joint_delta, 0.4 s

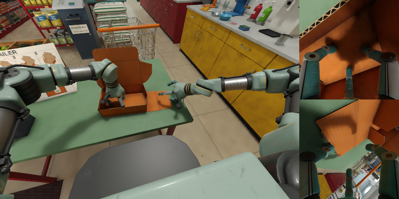R joints 92 65 -120 121 -155 32 -136, 520 -242 49, 61 41 -67, 52 44 74, 90, tips 0 -50 146, 47 27 147, -47 27 147. L joints 91 15 -108 81 -111 86 123, 541 56 17, 0 -1 -100, 11 99 -1, 73, tips 0 45 147, 39 -22 147, -39 -22 146. Torso joints 316. Base. Camera 96 -21 546, 62 -16 -77, -25 -97 0

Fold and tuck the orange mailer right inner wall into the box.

R512478513518500541508503t500494500i500500500m500500500 L490500496500492491507503t500501500i498497501m498498501 B500500500
